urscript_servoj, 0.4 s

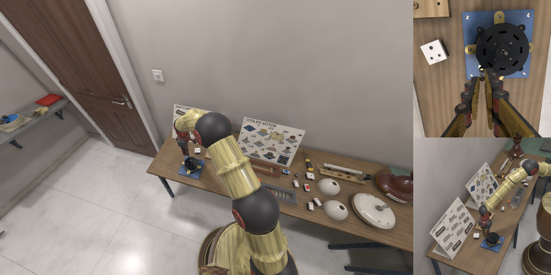R joints -34 39 16 78 0 46 -44, 595 381 129, 0 -1 -100, -98 21 0, 8. Torso joints 271. Base. Camera 55 204 957, 64 4 -77, 7 -100 0
servoj([-0.5929, 0.6856, 0.2840, 1.3658, -0.0037, 0.8080, -0.7630])
rq_move(240)
set_torso([0.271])
set_base([0.000, 0.000, 0.0000])

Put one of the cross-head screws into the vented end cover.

servoj([-0.5948, 0.7114, 0.2995, 1.3586, 0.0035, 0.7702, -0.7656])
rq_move(255)
set_base([0.000, 0.000, 0.0006])
